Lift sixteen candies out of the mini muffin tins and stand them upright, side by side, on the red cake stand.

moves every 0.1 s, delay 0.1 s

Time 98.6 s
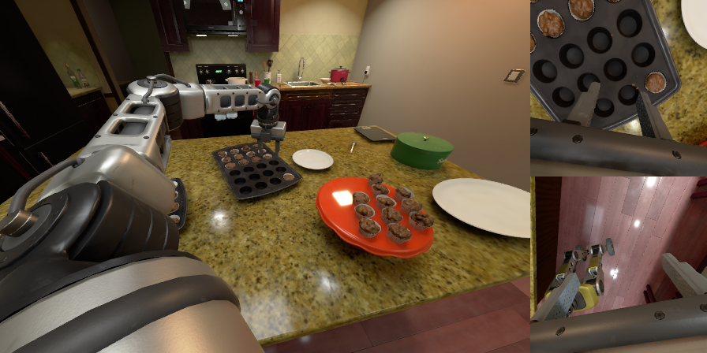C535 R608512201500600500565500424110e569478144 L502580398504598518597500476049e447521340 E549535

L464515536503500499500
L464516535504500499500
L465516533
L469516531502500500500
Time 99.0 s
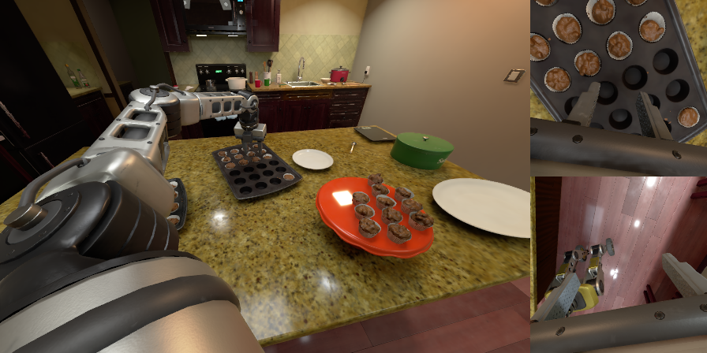C535 R608512201500600500565500424110e569478144 L486587413505597522597500476049e445524340 E549535

L476516525
L484515517
L491511509501500500500
L497505503
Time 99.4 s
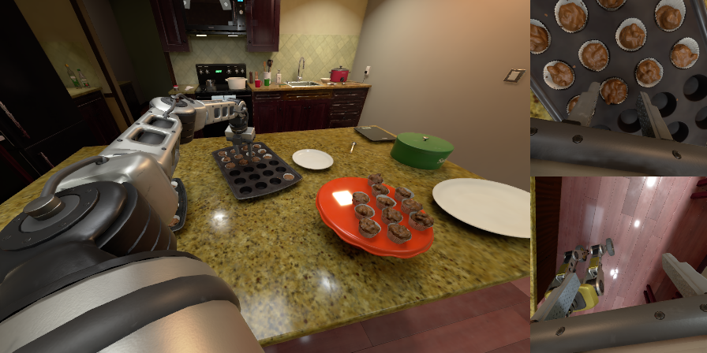C535 R608512201500600500565500424110e569478144 L477593423505597523597500476049e451529342 E549535

hold
hold
hold
L500513501
L500524501
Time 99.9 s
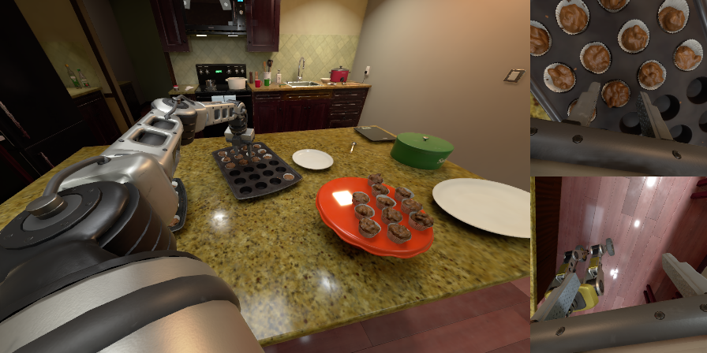C535 R608512201500600500565500424110e569478144 L476595423505597524597500476049e452531342 E549535

L500520500
L500509500500500500497
L500503499500500500496
hold
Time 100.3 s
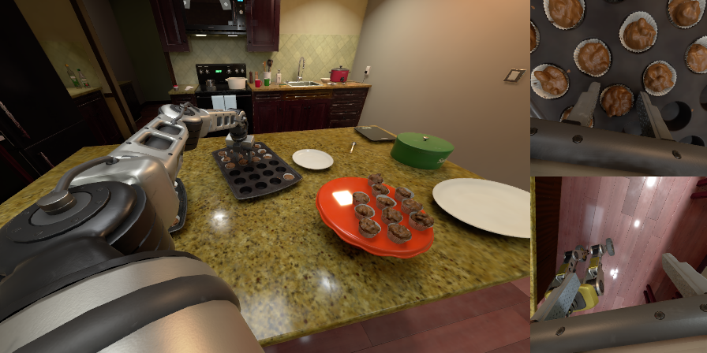C535 R608512201500600500565500424110e569478144 L476602423505597524597500477047e453533343 E549535

L500501500500500500497
hold
L500501500500500500497
hold
hold
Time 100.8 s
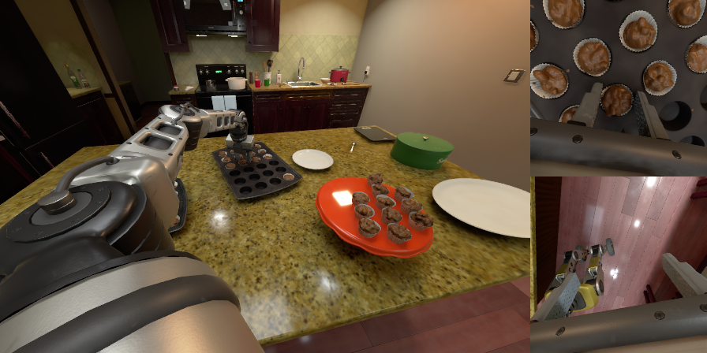C535 R608512201500600500565500424110e569478144 L476602423505597524597500477043e453533343 E549535

hold
L500493500
L501485500
L503474498
L508467494
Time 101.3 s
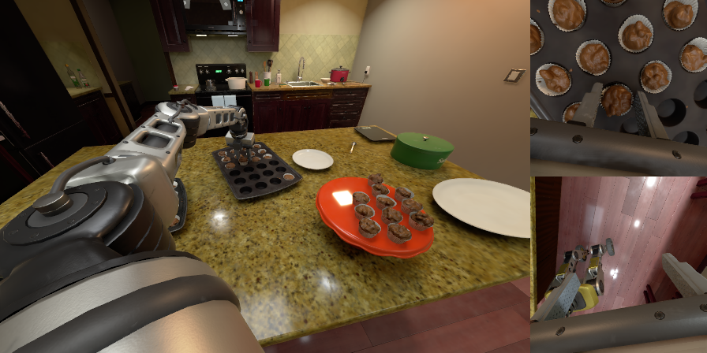C535 R608512201500600500565500424110e569478144 L477597423505597524597500476043e452532342 E549535

L519468484
L532473474e486483495
L538477469e491484496
L539480468
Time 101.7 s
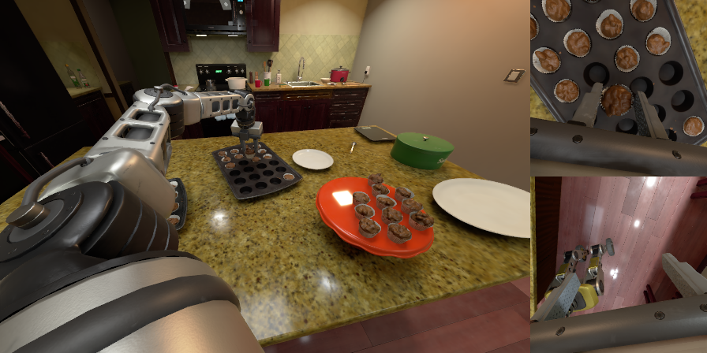C535 R608512201500600500565500424110e569478144 L487584415505597524597500476043e447525341 E549535

L540483468
L541484468
L541485467
L541486467
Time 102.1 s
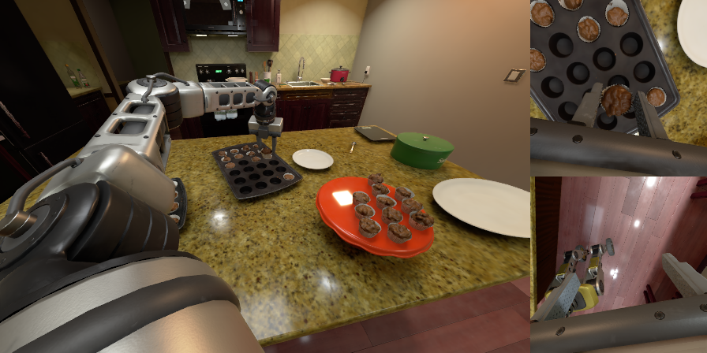C535 R608512201500600500565500424110e569478144 L505576401505597524597501477043e447520340 E549535

L540486467
L540486467e520486501
L541486467
L541487467
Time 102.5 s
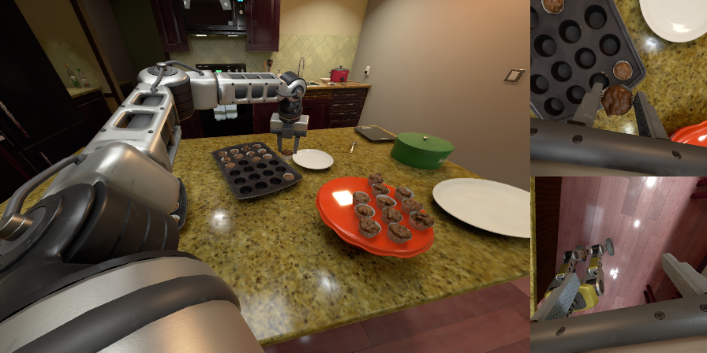C535 R608512201500600500565500424110e569478144 L523570386505597524597501477043e454515341 E549535

L541488467
L541489467
L541489466
L541491467e534488494
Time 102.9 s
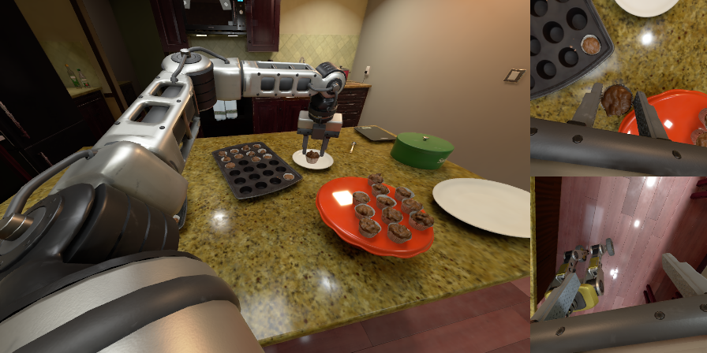C535 R608512201500600500565500424110e569478144 L541565371505597524597501477043e466510341 E549535

L541494467e536489492
L541498467e537491490
L539510469e536499491
L534521473
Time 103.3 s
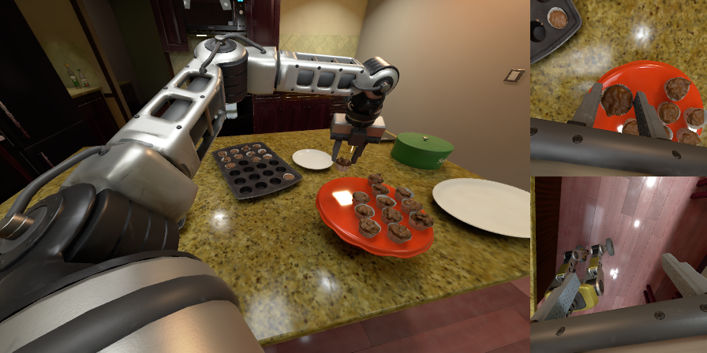C535 R608512201500600500565500424110e569478144 L559563357505597524597501477043e482506337 E549535

L522529482
L511529492
L503522497
L501513499
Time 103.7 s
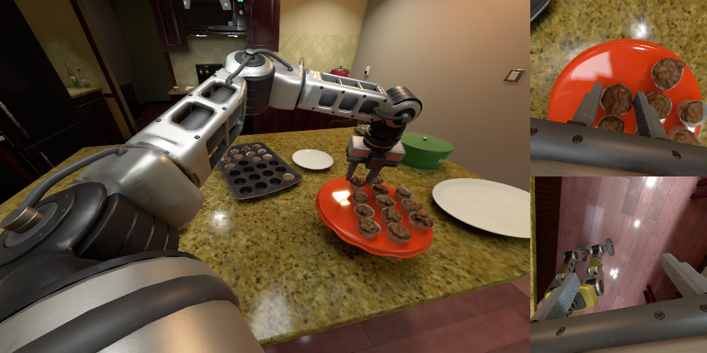C535 R608512201500600500565500424110e569478144 L567575350505597524597501477043e493510335 E549535

L500506500
hold
hold
L500501500500500500507
hold
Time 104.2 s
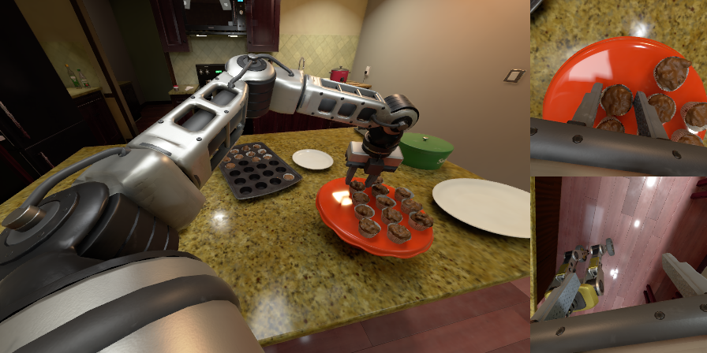C535 R608512201500600500565500424110e569478144 L568577350505597524597501477043e494511336 E549535

hold
hold
L499498500
L499490501
